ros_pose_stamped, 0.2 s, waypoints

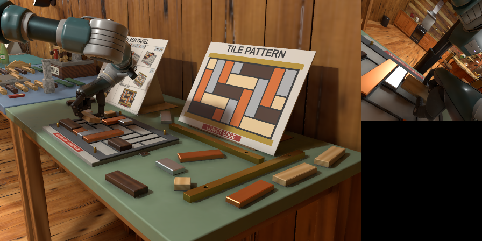R 308 -279 893, -24 11 -97, -88 40 26, 19, tips 17 23 107, 17 69 107, 7 45 63, -10 42 56, -22 42 51. Base. Camera -559 -1092 1232, 84 46 -29, 47 -88 -2
pose: {position: {x: 0.3082, y: -0.2788, z: 0.8926}, orientation: {x: 0.537, y: -0.834, z: -0.109, w: 0.071}}
gripper: {position: 0.0192}
thumb: {thumb_x: 0.0171, thumb_y: 0.0228, thumb_z: 0.1067}
index: {index_x: 0.0173, index_y: 0.0692, index_z: 0.1074}
middle: {middle_x: 0.0065, middle_y: 0.0448, middle_z: 0.0625}
ring: {ring_x: -0.0104, ring_y: 0.0420, ring_z: 0.0563}
little: {little_x: -0.0219, little_y: 0.0417, little_z: 0.0509}
base: {forward: 0.0000, left: 0.0000, turn_left: 0.000}

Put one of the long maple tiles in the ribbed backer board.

pose: {position: {x: 0.3079, y: -0.2774, z: 0.8860}, orientation: {x: 0.537, y: -0.833, z: -0.111, w: 0.069}}
gripper: {position: 0.0038}
thumb: {thumb_x: 0.0175, thumb_y: 0.0324, thumb_z: 0.1032}
index: {index_x: 0.0190, index_y: 0.0582, index_z: 0.1031}
middle: {middle_x: 0.0065, middle_y: 0.0449, middle_z: 0.0625}
ring: {ring_x: -0.0106, ring_y: 0.0422, ring_z: 0.0562}
little: {little_x: -0.0212, little_y: 0.0409, little_z: 0.0514}
